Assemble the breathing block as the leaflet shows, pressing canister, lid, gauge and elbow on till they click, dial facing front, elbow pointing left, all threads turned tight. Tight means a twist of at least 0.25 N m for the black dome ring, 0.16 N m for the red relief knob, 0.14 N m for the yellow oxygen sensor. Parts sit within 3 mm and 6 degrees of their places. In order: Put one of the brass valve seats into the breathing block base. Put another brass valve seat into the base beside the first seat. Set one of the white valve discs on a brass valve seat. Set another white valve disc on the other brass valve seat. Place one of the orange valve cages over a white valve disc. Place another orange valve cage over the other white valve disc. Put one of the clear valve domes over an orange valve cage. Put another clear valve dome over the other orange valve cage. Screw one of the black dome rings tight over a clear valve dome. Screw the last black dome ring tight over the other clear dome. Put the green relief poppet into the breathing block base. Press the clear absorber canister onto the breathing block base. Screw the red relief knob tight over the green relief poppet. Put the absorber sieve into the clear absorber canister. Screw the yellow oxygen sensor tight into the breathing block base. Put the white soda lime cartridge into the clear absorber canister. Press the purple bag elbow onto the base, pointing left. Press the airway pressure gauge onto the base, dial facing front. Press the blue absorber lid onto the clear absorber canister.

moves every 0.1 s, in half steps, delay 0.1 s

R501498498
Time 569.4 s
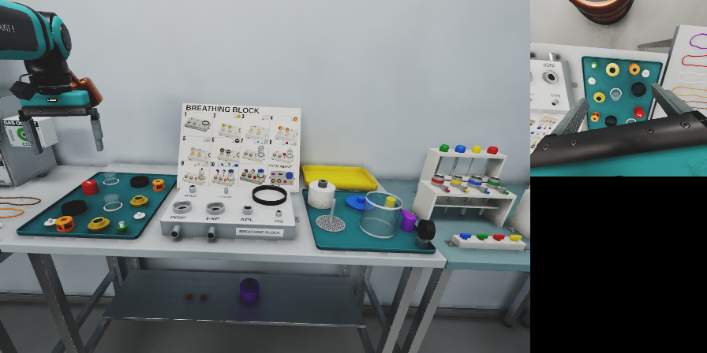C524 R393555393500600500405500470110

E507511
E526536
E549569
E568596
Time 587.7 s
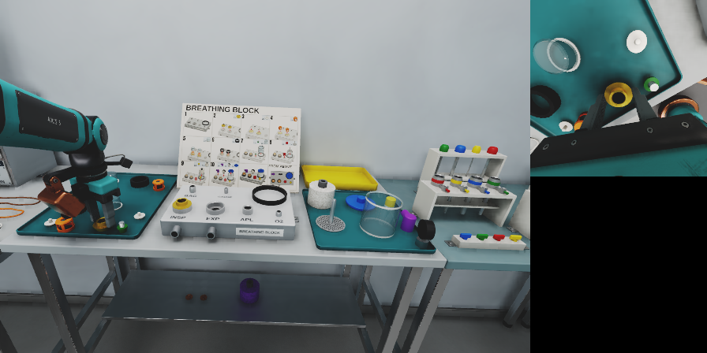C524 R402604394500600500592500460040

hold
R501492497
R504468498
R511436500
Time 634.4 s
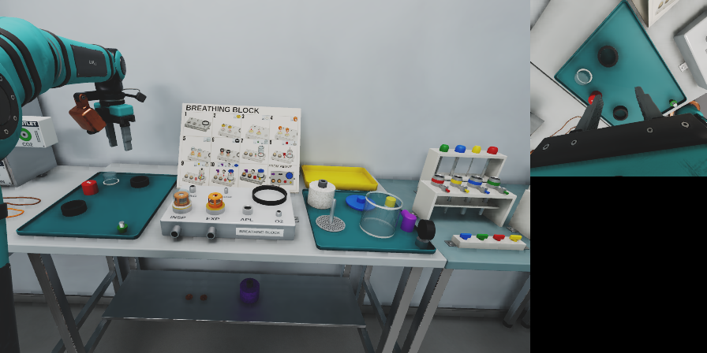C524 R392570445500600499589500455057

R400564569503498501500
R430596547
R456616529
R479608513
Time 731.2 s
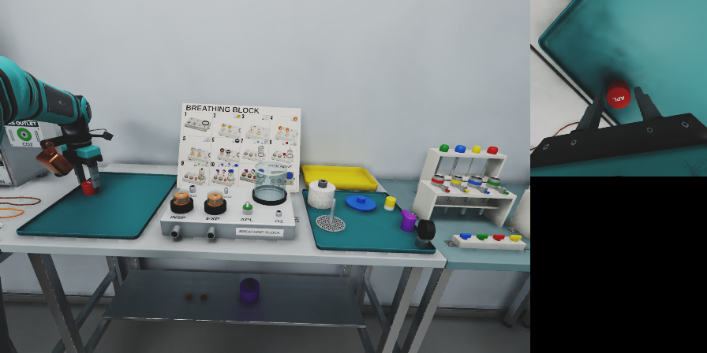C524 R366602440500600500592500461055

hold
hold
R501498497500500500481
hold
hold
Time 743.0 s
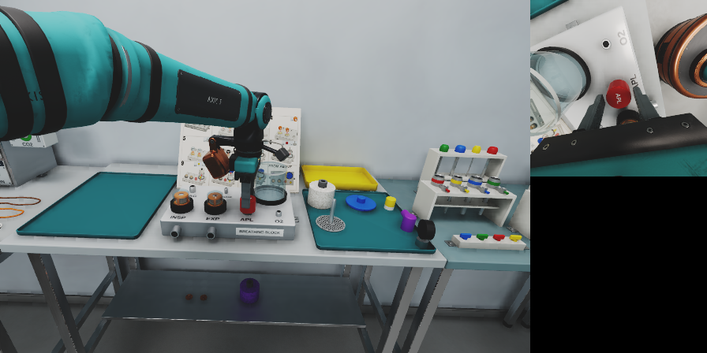C524 R495588400500600500495500400051

hold
R498498498
hold
R498498498500500500485
hold
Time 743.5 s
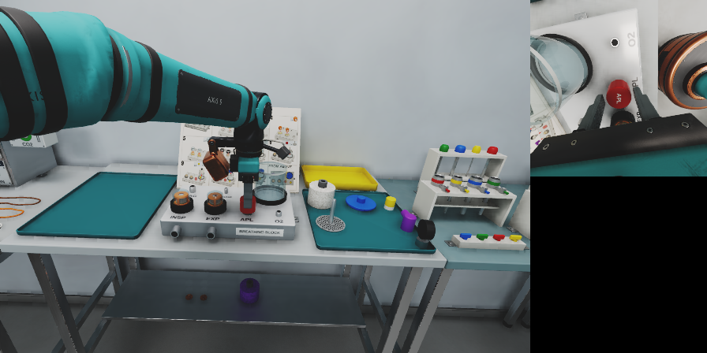C524 R495588400500600500505500400051

hold
hold
R498496498500508500500
R498496498500546500494
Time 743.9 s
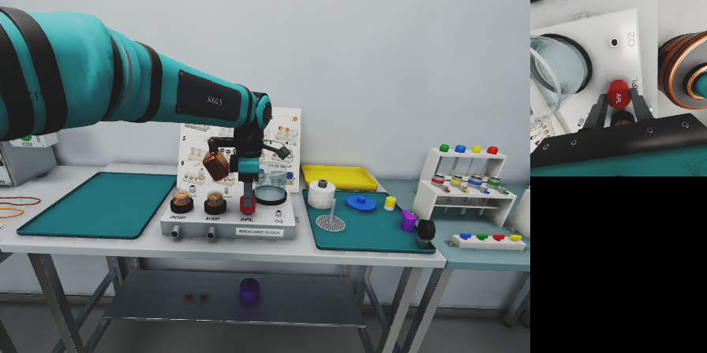C524 R495588400500600500505500400040

R498498498500590500500
R498498498500626500500
R500498498500642500500
R499498498500646500500
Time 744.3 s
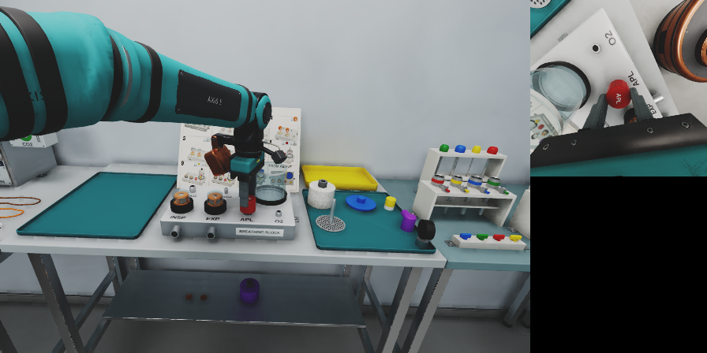C524 R495588400500600500459500409040

R499498498500648500500
R499498499500648500500
R498498499500648500500
R499498497500648500500
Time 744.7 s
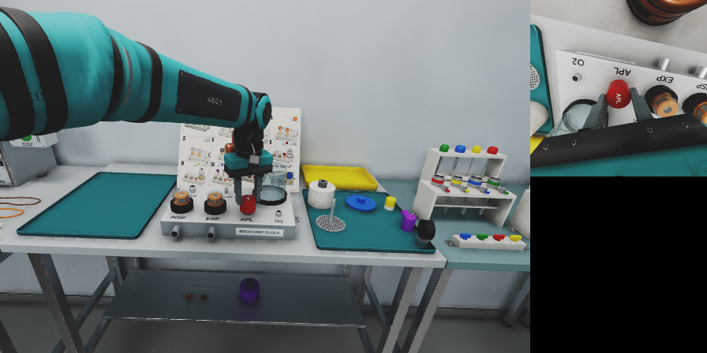C524 R495588400500600500405500469040

R498498498500648500500
R498498498500648500500
R498498498500648500500
R497498497500648500500
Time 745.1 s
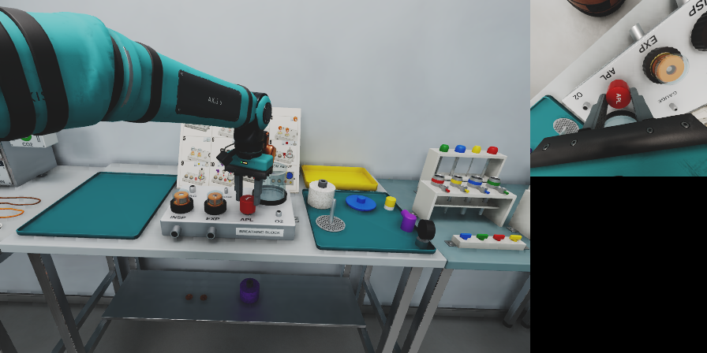C524 R495588400500600500412500548040

R498498497500648500500
R497498497500648500500
R497498498500648500500
R496498499500648500500
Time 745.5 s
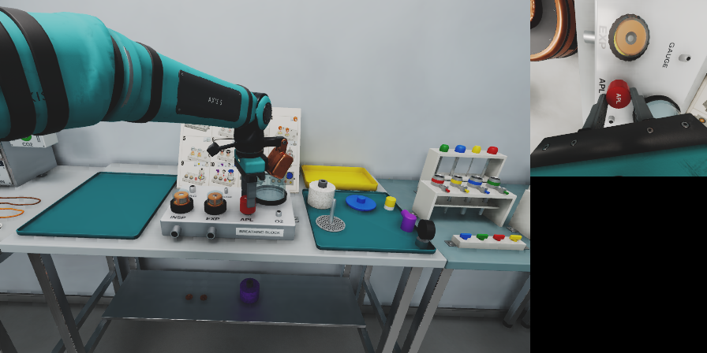C524 R495588400500600500476500597040

R496498497500648500500
R498498498502648500500
R498498499502648499500
R497498499500648500500
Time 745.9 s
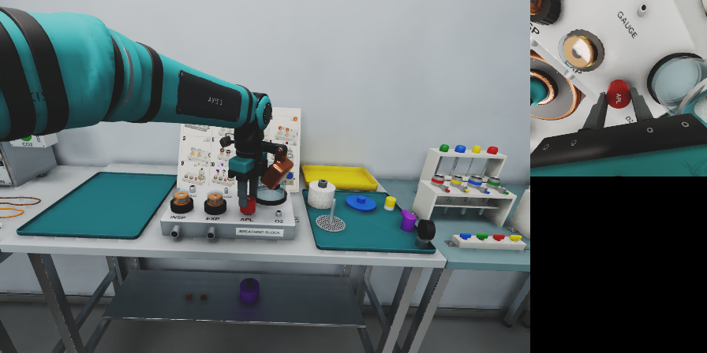C524 R495588400500600500555500583040

R497498500500648500500
R497498500500648500500
R498498499500640500500
R498498499500602500500
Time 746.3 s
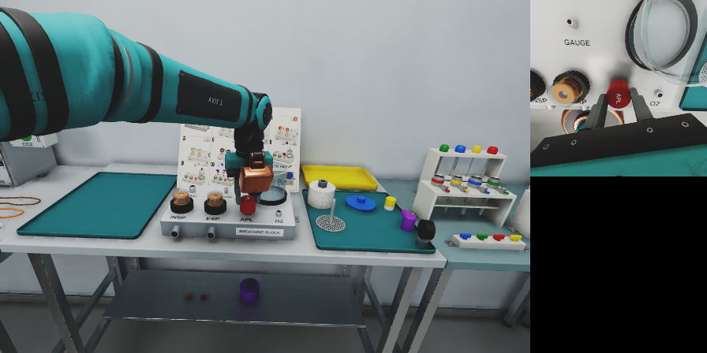C524 R495588400500600500599500516040

R498498500500558500500
hold
hold
hold
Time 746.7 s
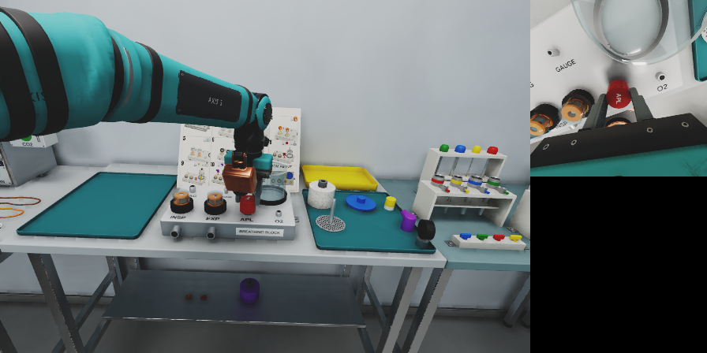C524 R495588400500600500598500481040

hold
R498496498500498500511
hold
hold
hold
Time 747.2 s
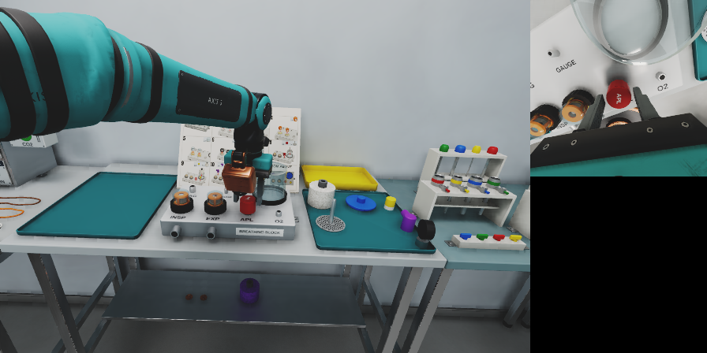C524 R495588400500600500598500481051

R500498498502476500500
R500498498502432500500
R500498498500390500500
R498496498500364500500
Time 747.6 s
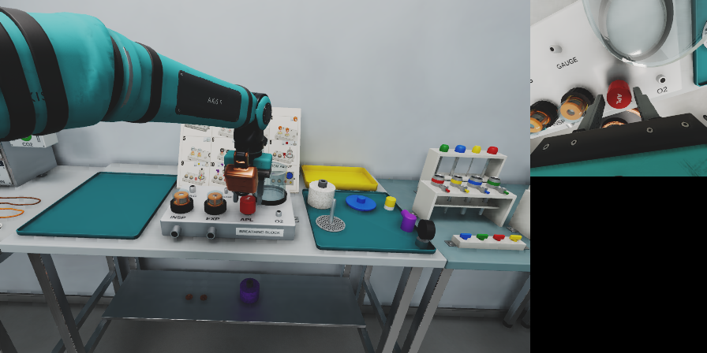C524 R495588400500600500600500493051

R498496498500356498500
R499496498501354498500
R499496497501352498500
R500498497500352500500
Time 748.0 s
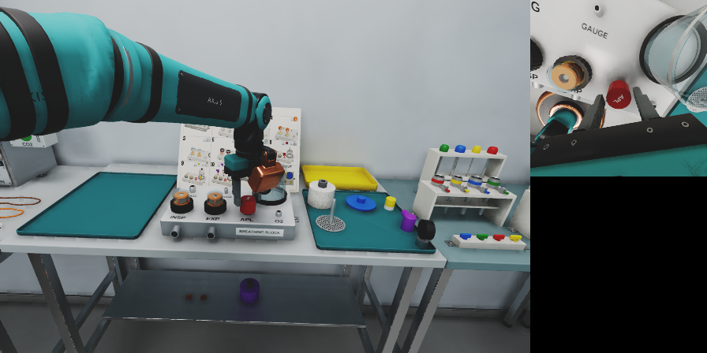C524 R495588400500600500577500564051

R499498498500352500500
R499496498500352500500
R498496499500352500500
R498496496500352500500
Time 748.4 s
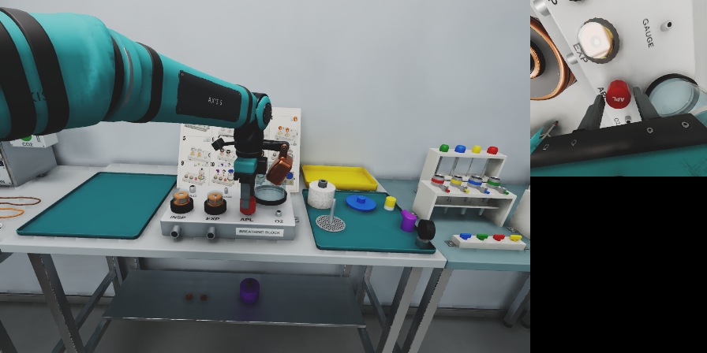C524 R495588400500600500505500600051

R498498498500352500500
R499496497500352500500
R499496497500352500500
R500496497500352500500
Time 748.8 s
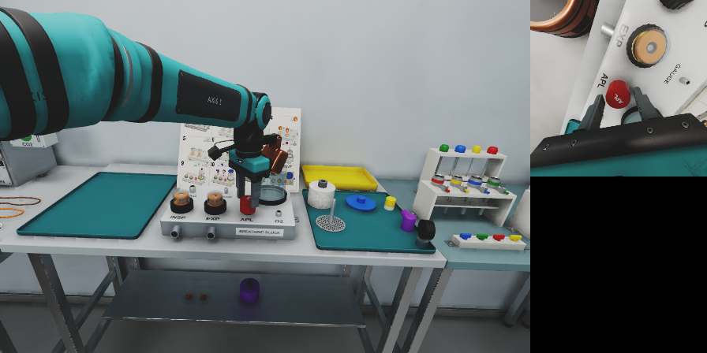C524 R494588400500600499430500571051

R501496497501352502500
R499498498501352502500
R500498498500352500500
R498498498500352500500
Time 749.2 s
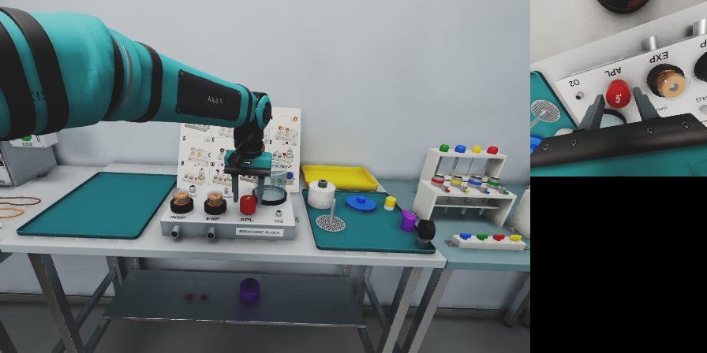C524 R495588400500600500400500496051

R499496498500352500500
R499496497500354500500
R500496497500354500500
R499496498500352500500
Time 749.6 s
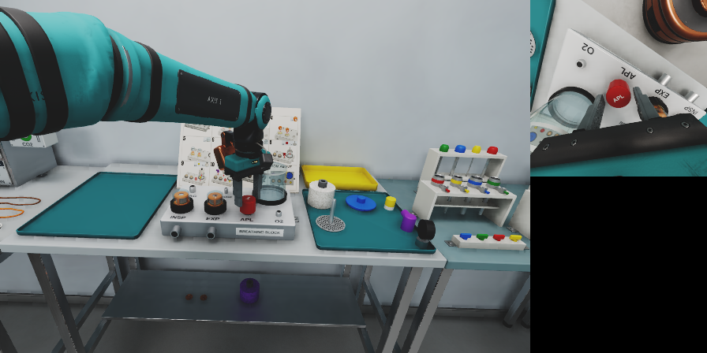C524 R495588400500600500435500424051

R499498498500376500500
R499498498500420500500
hold
hold
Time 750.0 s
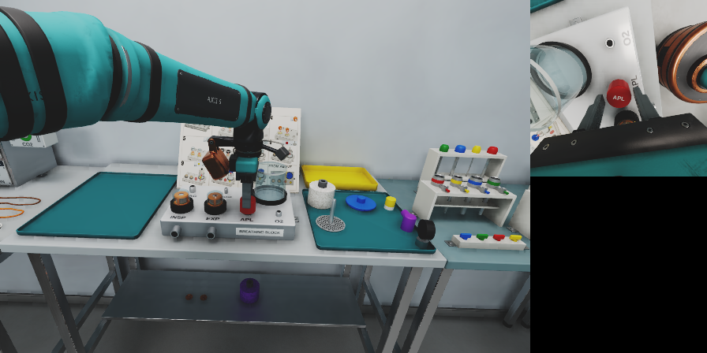C524 R495588400500600500500500400051

hold
R498496498
R498496498500500500484
hold
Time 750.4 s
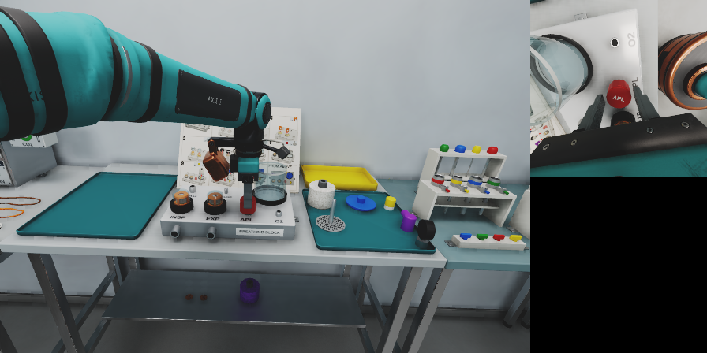C524 R495588400500600500505500400051

hold
hold
R498498498500508500493
R498498498500546500504
R498498498500590500500
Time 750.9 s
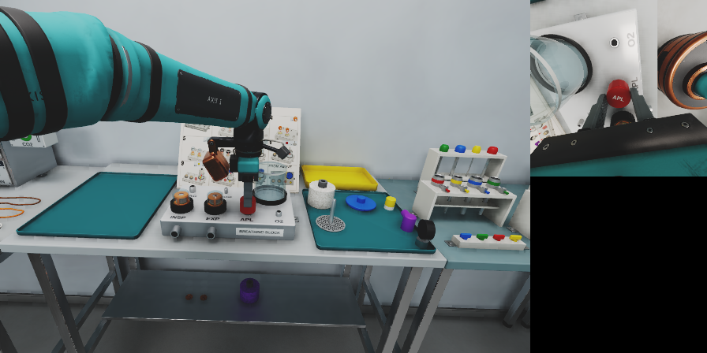C524 R495588400500600500505500400041

R498498498500626500500
R498498498500640500500
R497498499500646500500
R499498498500648500500
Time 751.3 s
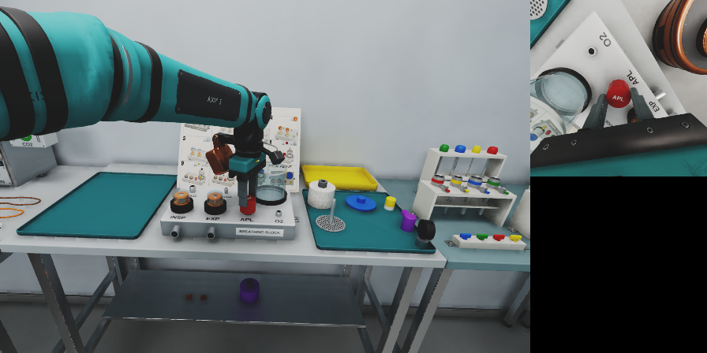C524 R495588400500600500449500414041

R499498499501648501500
R498498499502648501500
R498498499502648501500
R498498498502648500500
